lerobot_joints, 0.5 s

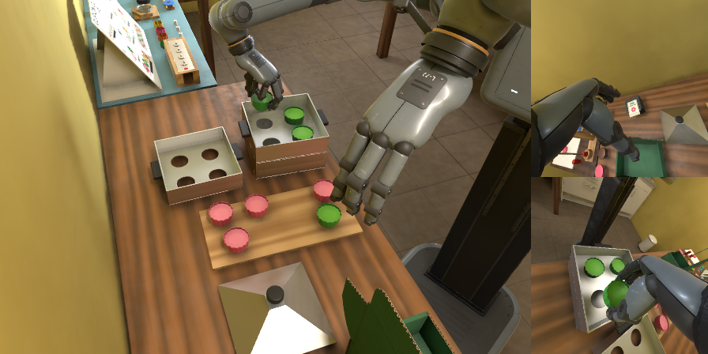R joints -27 77 24 89 109 -101 -114, 302 -587 161, 3 -9 -100, -22 97 -10, 49, tips 17 14 123, 27 79 125, 6 79 125, -13 42 57. L joints 107 34 -68 69 -105 87 -122, 600 -78 472, 0 0 -100, -100 0 0, 96, tips 17 13 122, 29 -106 123, 6 -107 125, -18 -107 121. Torso joints 716. Base. Camera 948 88 840, -48 -49 -72, -72 70 0
{"right_j1.pos": -26.6, "right_j2.pos": 77.3, "right_j3.pos": 23.7, "right_j4.pos": 89.1, "right_j5.pos": 109.0, "right_j6.pos": -101.2, "right_j7.pos": -114.5, "right_grip.pos": 51, "right_thumb_x.pos": 16.7, "right_thumb_y.pos": 13.7, "right_thumb_z.pos": 123.3, "right_index_x.pos": 26.5, "right_index_y.pos": 79.3, "right_index_z.pos": 124.6, "right_middle_x.pos": 5.6, "right_middle_y.pos": 79.3, "right_middle_z.pos": 124.6, "right_ring_x.pos": -13.5, "right_ring_y.pos": 42.3, "right_ring_z.pos": 56.8, "left_j1.pos": 107.3, "left_j2.pos": 34.2, "left_j3.pos": -67.6, "left_j4.pos": 69.1, "left_j5.pos": -105.1, "left_j6.pos": 87.0, "left_j7.pos": -122.5, "left_grip.pos": 100, "left_thumb_x.pos": 16.8, "left_thumb_y.pos": 12.7, "left_thumb_z.pos": 122.0, "left_index_x.pos": 29.1, "left_index_y.pos": -106.0, "left_index_z.pos": 123.5, "left_middle_x.pos": 5.6, "left_middle_y.pos": -106.9, "left_middle_z.pos": 124.6, "left_ring_x.pos": -18.0, "left_ring_y.pos": -107.0, "left_ring_z.pos": 121.0, "t1.pos": 716.0, "forward.pos": 0.0, "left.pos": 0.0, "turn_left.pos": 0.0}

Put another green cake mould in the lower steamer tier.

{"right_j1.pos": -28.4, "right_j2.pos": 76.3, "right_j3.pos": 24.1, "right_j4.pos": 90.3, "right_j5.pos": 108.3, "right_j6.pos": -101.3, "right_j7.pos": -115.5, "right_grip.pos": 36, "right_thumb_x.pos": 17.7, "right_thumb_y.pos": 26.0, "right_thumb_z.pos": 122.4, "right_index_x.pos": 25.6, "right_index_y.pos": 71.7, "right_index_z.pos": 123.8, "right_middle_x.pos": 5.6, "right_middle_y.pos": 72.8, "right_middle_z.pos": 123.5, "right_ring_x.pos": -13.3, "right_ring_y.pos": 41.5, "right_ring_z.pos": 57.3, "left_j1.pos": 107.3, "left_j2.pos": 34.3, "left_j3.pos": -67.6, "left_j4.pos": 69.3, "left_j5.pos": -105.2, "left_j6.pos": 87.0, "left_j7.pos": -122.4, "left_grip.pos": 100, "left_thumb_x.pos": 16.8, "left_thumb_y.pos": 12.6, "left_thumb_z.pos": 122.0, "left_index_x.pos": 29.1, "left_index_y.pos": -106.0, "left_index_z.pos": 123.5, "left_middle_x.pos": 5.6, "left_middle_y.pos": -106.9, "left_middle_z.pos": 124.6, "left_ring_x.pos": -18.0, "left_ring_y.pos": -107.0, "left_ring_z.pos": 121.0, "t1.pos": 716.0, "forward.pos": -0.2, "left.pos": 0.0, "turn_left.pos": 0.0}
